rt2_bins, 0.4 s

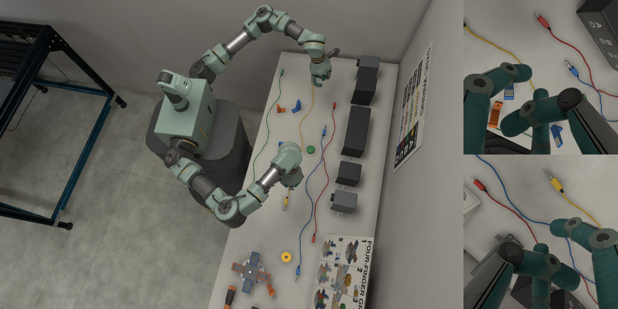R 510 -238 214, 4 -21 -98, -20 96 -21, 29, tips 0 28 103, 17 10 147, -17 10 147. L 591 277 207, 24 -7 -97, 93 -29 25, 29, tips 0 -29 102, 17 -9 147, -17 -9 147. Base. Camera 563 -563 1437, -24 32 -91, 96 19 -19

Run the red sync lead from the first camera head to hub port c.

0 151 95 100 111 123 144 205 128 128 128 128 128 128 128 128 128 139 125 102 125 109 229 205 128 128 128 128 128 128 128 128 128 128 128 128
